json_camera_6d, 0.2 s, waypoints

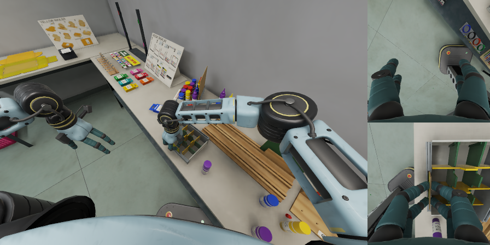R -47 106 588, 0 62 78, 70 -56 44, 0, tips 19 -4 131, 19 10 131, -19 8 131, -19 -5 131. L -345 83 466, 0 62 78, 99 12 -9, 112, tips 19 66 131, 19 -66 131, -19 -66 131, -19 66 131. Base. Camera 598, 0 -62 -78
{"right": {"position": [-0.047, 0.106, 0.588], "rotation": [-0.712, -0.548, 0.439, 0.702, -0.556, 0.444], "gripper": 0.000, "thumb": [0.019, -0.004, 0.131], "index": [0.019, 0.010, 0.131], "middle": [-0.019, 0.008, 0.131], "ring": [-0.019, -0.005, 0.131]}, "left": {"position": [-0.345, 0.083, 0.466], "rotation": [0.149, -0.772, 0.618, 0.989, 0.117, -0.093], "gripper": 0.112, "thumb": [0.019, 0.066, 0.131], "index": [0.019, -0.066, 0.131], "middle": [-0.019, -0.066, 0.131], "ring": [-0.019, 0.066, 0.131]}, "base": [0.000, 0.000, 0.000]}

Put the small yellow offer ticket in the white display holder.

{"right": {"position": [-0.046, 0.108, 0.588], "rotation": [-0.717, -0.572, 0.398, 0.696, -0.569, 0.438], "gripper": 0.000, "thumb": [0.019, 0.003, 0.128], "index": [0.019, -0.003, 0.125], "middle": [-0.019, -0.005, 0.124], "ring": [-0.019, 0.007, 0.125]}, "left": {"position": [-0.345, 0.083, 0.466], "rotation": [0.149, -0.772, 0.617, 0.989, 0.117, -0.092], "gripper": 0.112, "thumb": [0.019, 0.066, 0.131], "index": [0.019, -0.066, 0.131], "middle": [-0.019, -0.066, 0.131], "ring": [-0.019, 0.066, 0.131]}, "base": [0.000, 0.000, 0.000]}
